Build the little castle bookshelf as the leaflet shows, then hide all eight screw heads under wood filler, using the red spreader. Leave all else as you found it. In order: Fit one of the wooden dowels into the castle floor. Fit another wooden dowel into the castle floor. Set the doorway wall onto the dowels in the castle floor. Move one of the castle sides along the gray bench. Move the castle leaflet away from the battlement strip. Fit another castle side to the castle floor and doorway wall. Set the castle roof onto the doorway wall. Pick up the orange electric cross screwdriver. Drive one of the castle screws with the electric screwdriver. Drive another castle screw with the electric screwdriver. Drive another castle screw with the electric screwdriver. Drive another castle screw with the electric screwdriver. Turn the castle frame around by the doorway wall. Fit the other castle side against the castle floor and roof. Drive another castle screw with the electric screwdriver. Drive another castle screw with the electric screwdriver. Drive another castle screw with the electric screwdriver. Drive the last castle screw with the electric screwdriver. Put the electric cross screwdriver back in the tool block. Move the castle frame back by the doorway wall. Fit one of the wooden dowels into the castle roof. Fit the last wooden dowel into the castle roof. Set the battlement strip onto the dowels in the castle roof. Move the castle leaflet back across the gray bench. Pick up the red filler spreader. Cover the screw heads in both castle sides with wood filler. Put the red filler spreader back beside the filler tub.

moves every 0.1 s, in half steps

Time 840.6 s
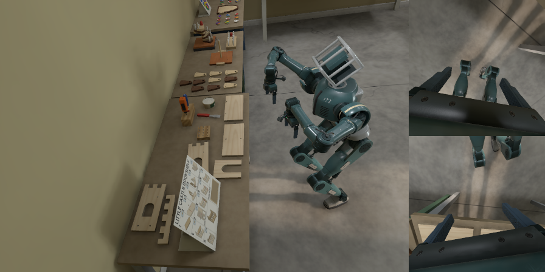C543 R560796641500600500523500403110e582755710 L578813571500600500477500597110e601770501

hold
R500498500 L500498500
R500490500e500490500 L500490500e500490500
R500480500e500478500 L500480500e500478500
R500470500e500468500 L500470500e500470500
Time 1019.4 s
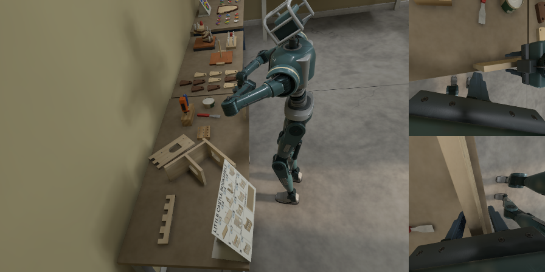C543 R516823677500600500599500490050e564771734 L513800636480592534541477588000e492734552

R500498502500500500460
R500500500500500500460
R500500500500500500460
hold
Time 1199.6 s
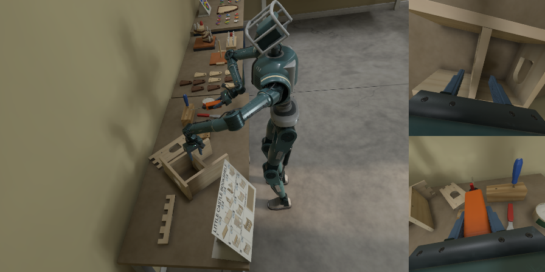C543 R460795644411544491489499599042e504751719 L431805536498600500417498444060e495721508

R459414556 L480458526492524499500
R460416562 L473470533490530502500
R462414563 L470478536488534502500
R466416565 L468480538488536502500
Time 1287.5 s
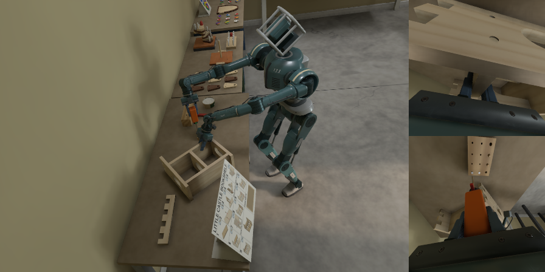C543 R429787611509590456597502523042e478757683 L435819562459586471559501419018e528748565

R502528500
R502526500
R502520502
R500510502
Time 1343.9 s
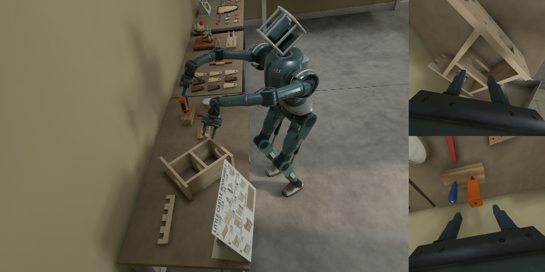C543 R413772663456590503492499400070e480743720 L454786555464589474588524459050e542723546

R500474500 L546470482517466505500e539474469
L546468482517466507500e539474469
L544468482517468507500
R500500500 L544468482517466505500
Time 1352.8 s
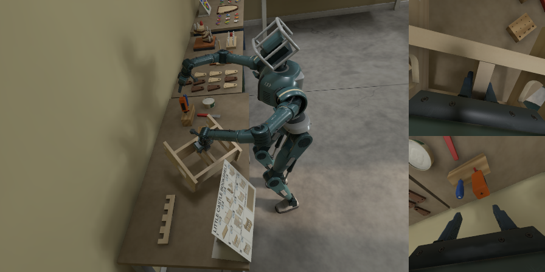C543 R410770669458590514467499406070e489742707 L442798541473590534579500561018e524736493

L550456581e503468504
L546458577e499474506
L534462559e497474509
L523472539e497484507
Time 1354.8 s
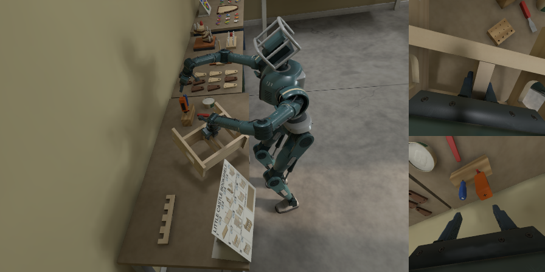C543 R413770671458590514467499406070e492742708 L455792559474590535580500560018e528729496

hold
B500499500
B498499500
B496499500
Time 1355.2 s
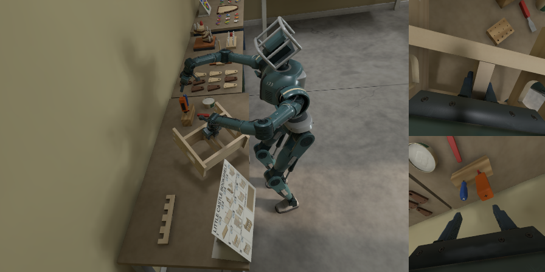C543 R413770671458590514467499406070e493742709 L455792559474590535580500560018e529729496

B495499500
B494498500
B494498500
B493498500
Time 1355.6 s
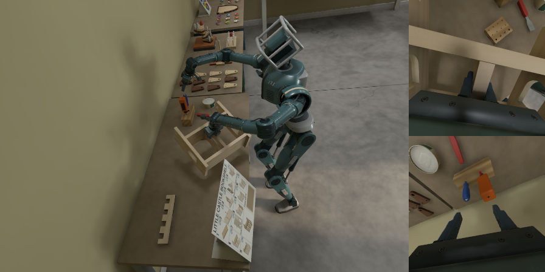C543 R416770672458590514467499406070e495742710 L457792561474590535580500560018e531729497

B492498500
B491498500
B491497500
B490497500
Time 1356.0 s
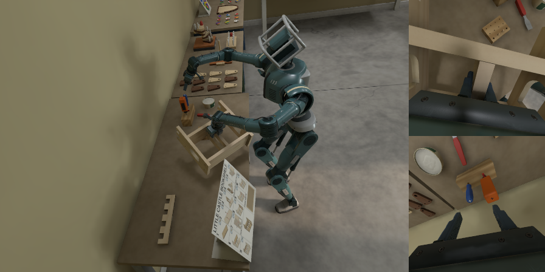C543 R419770674458590514467499406070e498742711 L461792562474590535580500560018e534729499

B490497499
B490498499
B490497500
B490497500
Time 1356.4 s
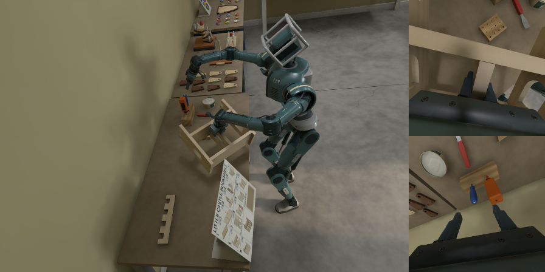C543 R423770676458590514467499406070e503742713 L465792564474590535580500560018e538729501

B490497500
B489497500
B489497500
B490497500
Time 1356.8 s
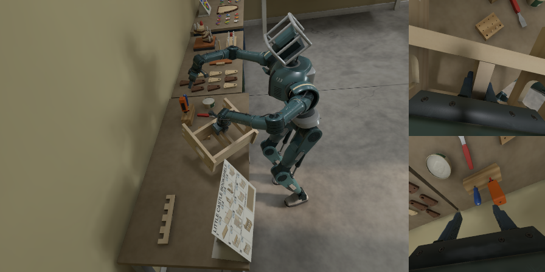C543 R428770678458590514467499406070e507742715 L469792566474590535580500560018e543729503

B491498500
L502488500 B492498500
B492498500
B492498500
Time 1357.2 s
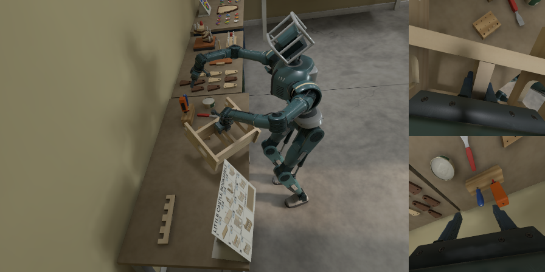C543 R431770679458590514467499406070e510742717 L473792568474590535580500560018e546729504

B493498500
B494498500
B495498500
B496499500
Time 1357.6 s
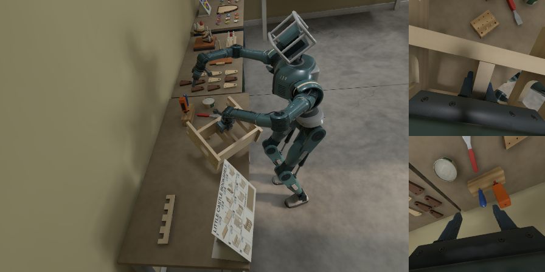C543 R434770681458590514467499406070e513742718 L475792569474590535580500560018e549729506

B497499500
hold
B499500500
hold
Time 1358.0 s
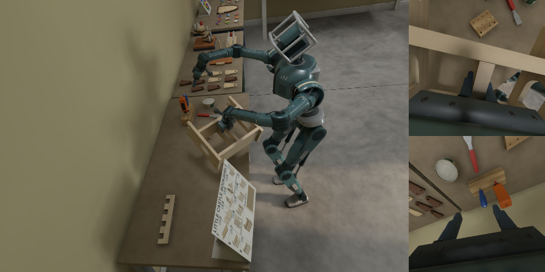C543 R435770681458590514467499406070e514742719 L476792570474590535580500560018e549729506

hold
B499500500
B498499500
B497499500
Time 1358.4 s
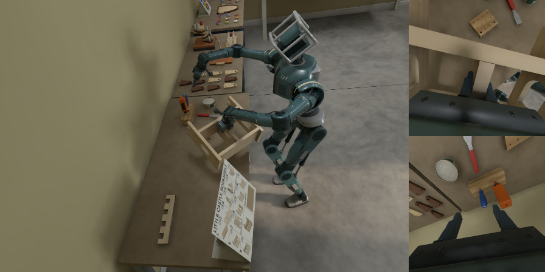C543 R435770681458590514467499406070e514742719 L476792570474590535580500560018e550729506

B497499500
B497499500
B496499500
B496499499
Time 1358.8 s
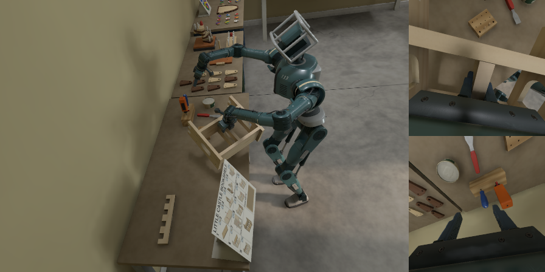C543 R436770682458590514467499406070e515742719 L478792570474590535580500560018e551729507

B495499499
B495499500
B495499500
B495498500
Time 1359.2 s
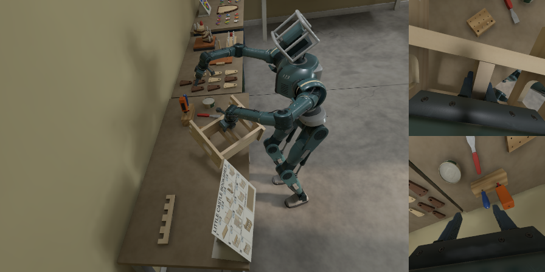C543 R438770683458590514466499406070e518742720 L480792571474590535580500560018e553729508

B495498500
B495498500
B495499500
B495499500
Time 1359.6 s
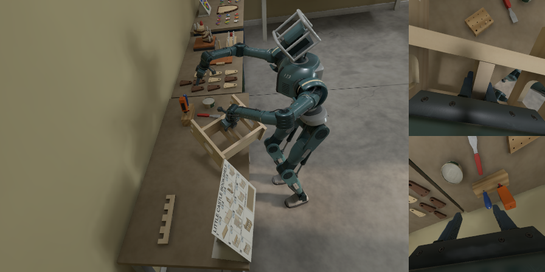C543 R440770684458590514466499406070e520742721 L482792572474590535580500560018e555729509

B495499500
B496499500
B496499500
B496499500
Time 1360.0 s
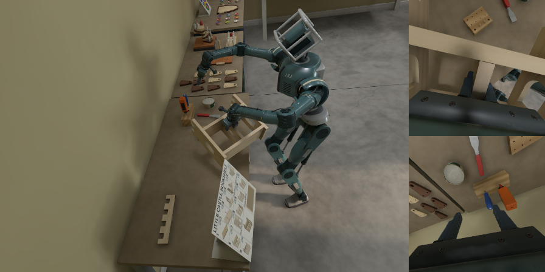C543 R442770685458590514466499406070e521742722 L483792573474590535580500560018e557729509

B497499500
B498499500
B498499500
hold
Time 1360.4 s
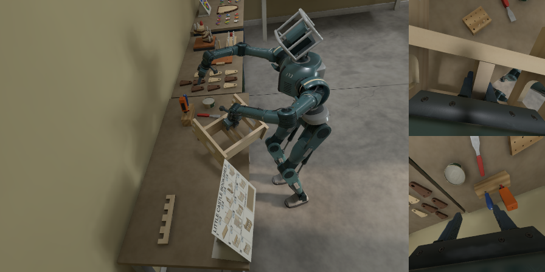C543 R443770685458590514466499406070e522742723 L484792574474590535580500560018e558729510

B499500500
hold
hold
hold
L497490505500496500500
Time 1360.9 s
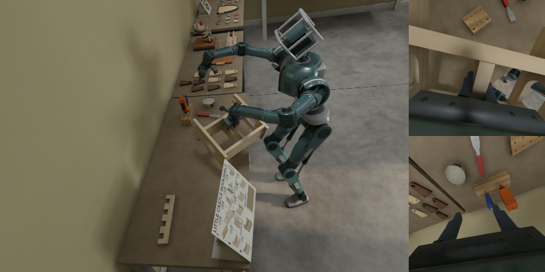C543 R444770685458590514466499406070e523742723 L485792574474590535580500560018e558729510

L487492508500490500500
L474494517500482500500
L462496525498478500500
L456496530498474500500
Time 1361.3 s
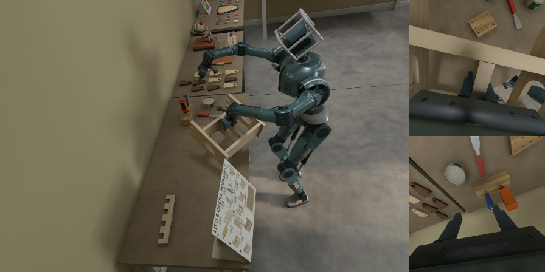C543 R444770685458590514466499406070e523742723 L479793577470590532572500569018e553729515

L454498530500472500500
L452498530500470500500
L454498530500472500500e462490553
L454498530500472500500e464496553
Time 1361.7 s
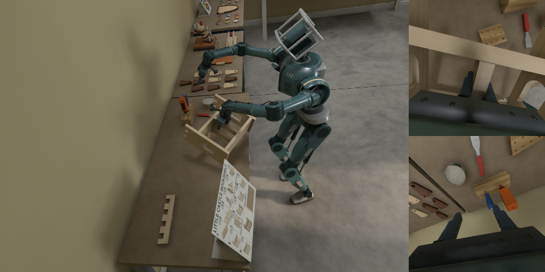C543 R444770685458590514466499406070e523742723 L468796584465590524555499583018e545728525

L454498528500472502500e463498557
L454498528500470500500e466498561
L454496528500470500500e468502562
L454496530500472500500e474504561
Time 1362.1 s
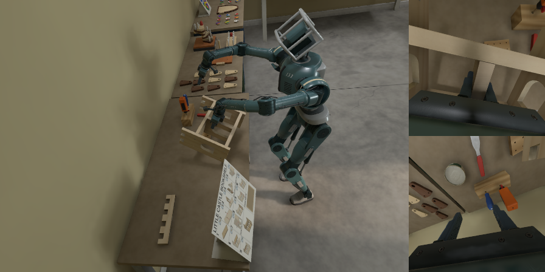C543 R443770685458590514466499406070e523742723 L457799590461591516535499594018e537729538

L454498530498472502500e477506565
L456498528498472502500e477512567
L459496523500474500500e482514564
L472494517500482500500
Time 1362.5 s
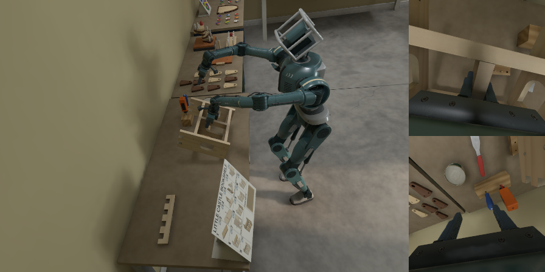C543 R443770685458590514466499406070e523742723 L447801597458591507515499599018e532733553

L485490509500490500500
L496486501498496500500
hold
hold
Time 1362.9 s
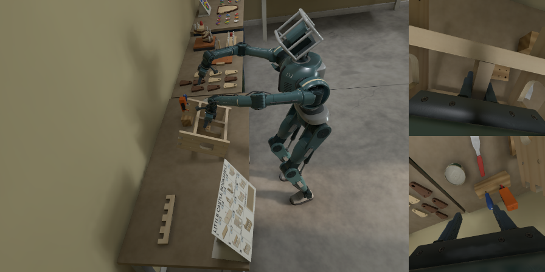C543 R443770685458590514466499406070e523742723 L445802598458590505510499600018e531734558

L504486499500500500500
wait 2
L504484499
L504482497
hold
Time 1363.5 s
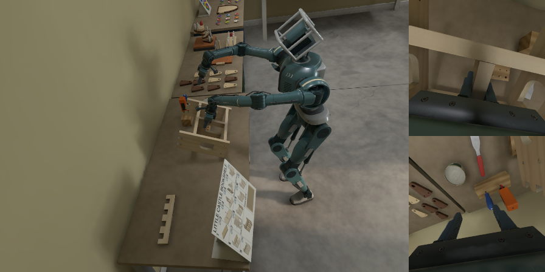C543 R443770685458590514466499406070e523742723 L445802598458591505510499600018e531734557

hold
hold
L502498502501498504500
L502510502501498508500
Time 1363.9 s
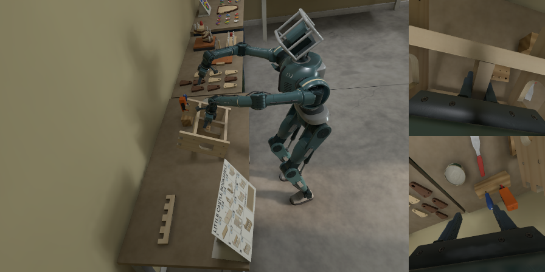C543 R444770685458590514466499406070e523742723 L444803598456589505509499600018e531734557

L506518499501500508500
L506512499501502508500
L516498497500500512500
L526482498501500516500
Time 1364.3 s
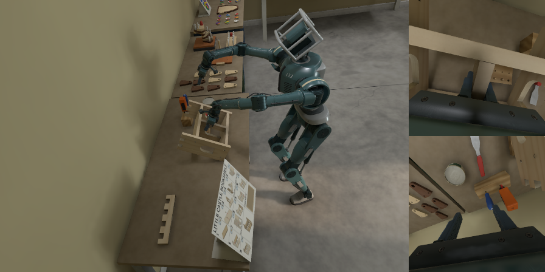C543 R443770685458590514466499406070e523742723 L446808597448585506509499600018e531735554

L536470496501500520500e517462455
L540468497502500524500e516476451
L542468497502502526500e516490449
L542470499502502526500e518494450
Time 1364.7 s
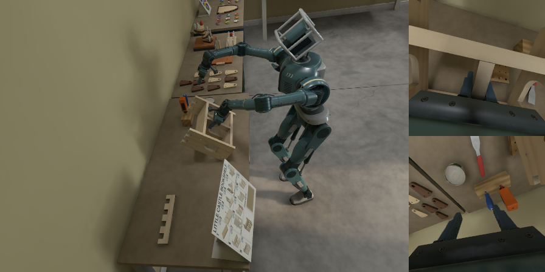C543 R444770685458590514466499406070e523742723 L454803597433574506509499600018e535730544

L540474497502502526500e515498459
L540476497502502526500e514500465
L542480495502502526500e514512463
L542482495502502526500e514518463
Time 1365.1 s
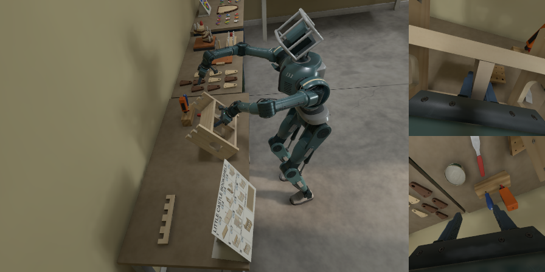C543 R444770685458590514466499406070e523742723 L462800596420559508509499600018e538731535

L542484495502502526500e513522467
L542488495502502526500e510524476
L542492495502500526500e508528478
L544496495502500526500e506532485
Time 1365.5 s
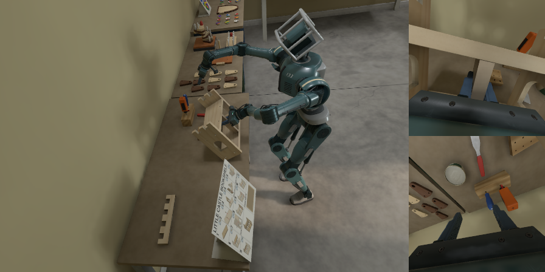C543 R444770685458590514466499406070e523742723 L471799595409541509509499600018e540737529

L544498495502500526500
L542502495502500524500
L540504495502500524500
L540508495502500524500e507550491
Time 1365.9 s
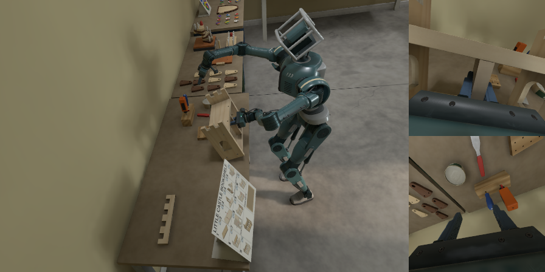C543 R444770685458590514466499406070e523742723 L480799594403521509509500600018e541746527

L538510496502500522500e514564485
L536512496501500520500e518566485
L532512497501500518500e518560489
L528512497500500514500
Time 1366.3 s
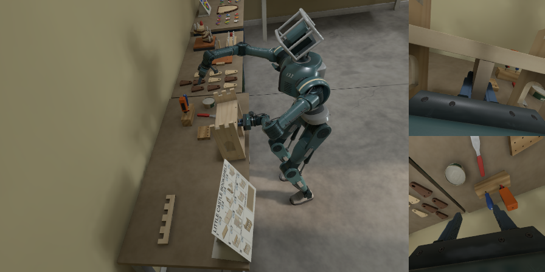C543 R444770685458590514467499406070e523742723 L487801593400503509509500600018e544760524

L522512498502500512500
L518512499502500510500e512534498
L512510500501500506500e515532493
L508510499501500504532e513524494
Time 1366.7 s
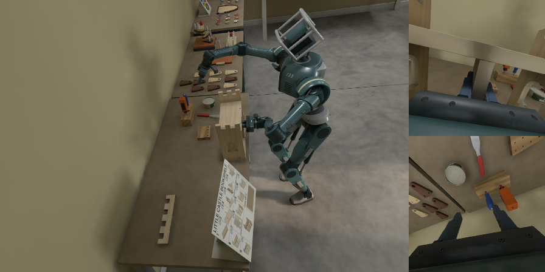C543 R444770685458590514467499406070e523742723 L491802593401494509509500600019e547767524

L502508500e506510497
Le502502498
hold
hold
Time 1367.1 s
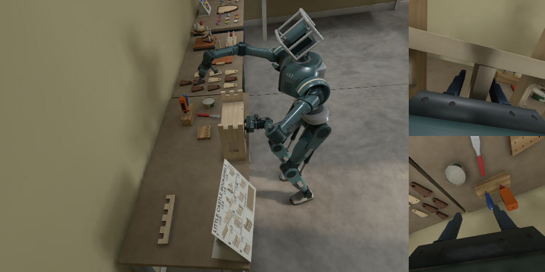C543 R444770685458590514466499406070e523742723 L491803593401494509509500600050e548769523

hold
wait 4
L498504500
hold
hold
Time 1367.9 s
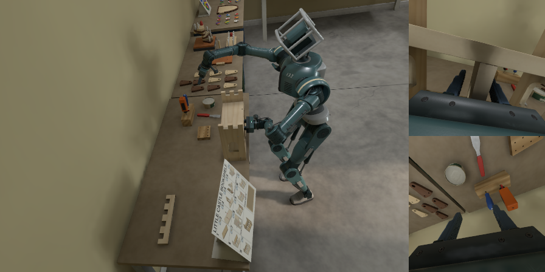C543 R444770685458590514466499406070e523742723 L491804593401494509509500600050e548769523

hold
R500500500500500500460 L510502498
R500500500500500500460 L522502498
R500500500500500500460 L540502495e524524484
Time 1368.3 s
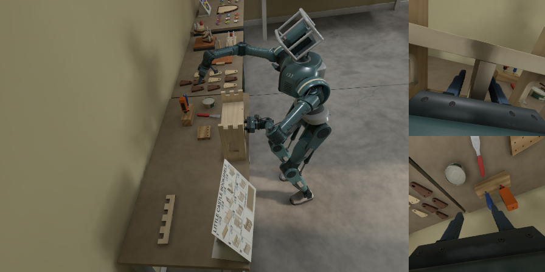C543 R444770685458590514466499406059e523742723 L493804593401494509509500600050e548770523

R500500500500500500466 L556502495e534532474
L563504491e542538475
L562504494e537534479
L548502494e530526485
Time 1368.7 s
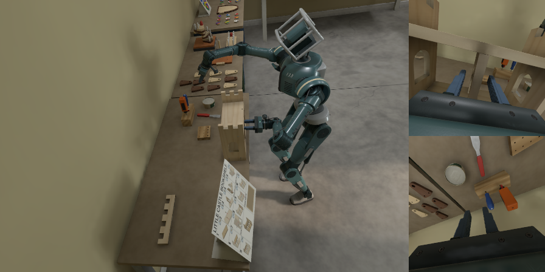C543 R444770685458590514467499406025e523742723 L506805591401494509509500600050e556777518

L528500497e521518490
L512500500
hold
hold
hold
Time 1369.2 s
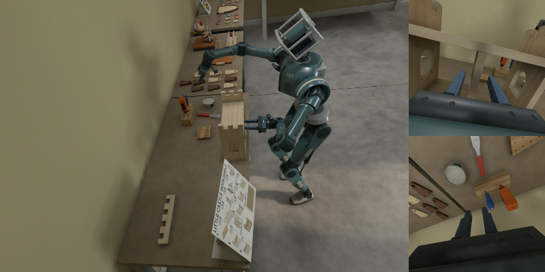C543 R444770685458590514466499406025e523742723 L510805591401494509509500600050e559780517

B499497505
B497493514
L500500500 B494488524
B492483534
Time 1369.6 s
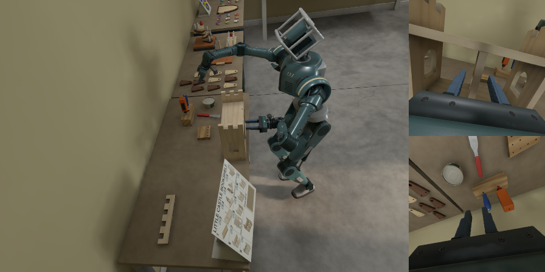C543 R442770682457590513470499405025e520742722 L512805590400494506506500600050e564780518

B491477542
B490473550
B489470557
B487467563
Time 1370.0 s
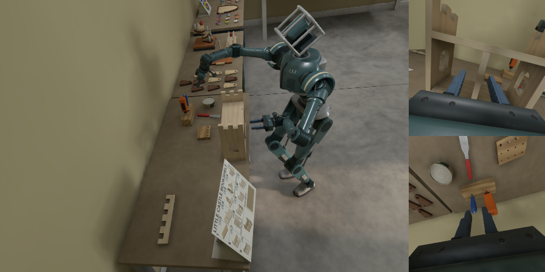C543 R438770669456590506484499401025e509742720 L520805588401494491491500600050e582780524

B486465567
B486463571
B486461573
B486462572
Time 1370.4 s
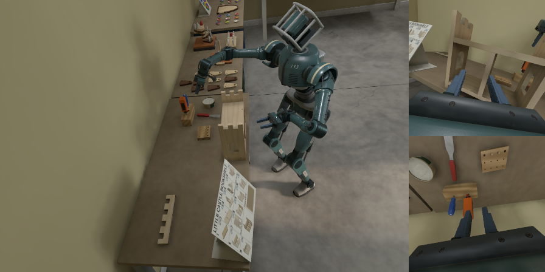C543 R436770649456590497505499400025e495742713 L533805587405494470470500596050e607779537

B486463571
B487464569
B487465566
B488468560
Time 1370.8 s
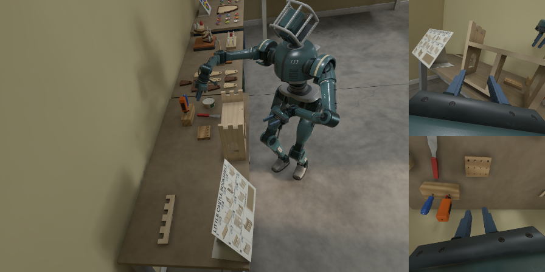C543 R438770629457590488526499403025e482742704 L546805588413494451451500587050e628779555

B489472554
B490476547
B492480538
B494485529
